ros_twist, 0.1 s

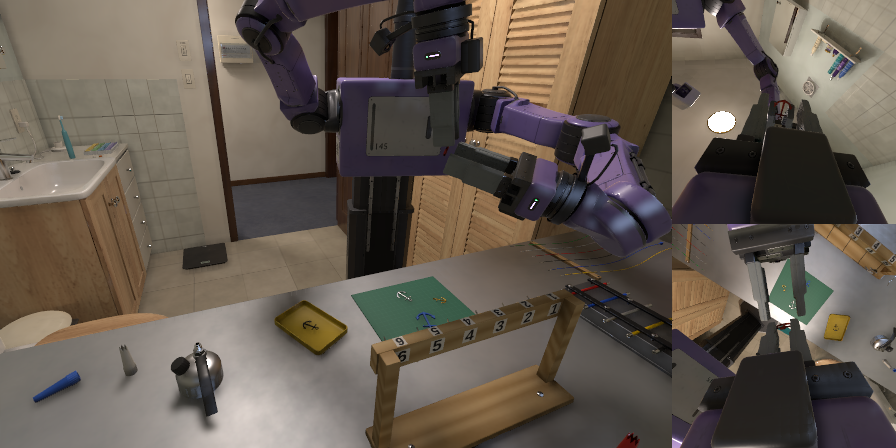R 526 -51 319, -4 21 -98, 84 -53 -15, 19. L 534 -30 285, -52 -82 24, 82 -56 -14, 42. Camera 997 -242 406, -90 7 -43, 7 100 1

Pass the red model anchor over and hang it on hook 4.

right_twist: {linear: {x: 0.040, y: -0.011, z: -0.050}, angular: {x: -0.09, y: 0.00, z: -0.17}}
right_gripper: {position: 0.015}
left_twist: {linear: {x: 0.050, y: 0.100, z: -0.031}, angular: {x: 0.00, y: 0.00, z: 0.00}}
left_gripper: {position: 0.042}
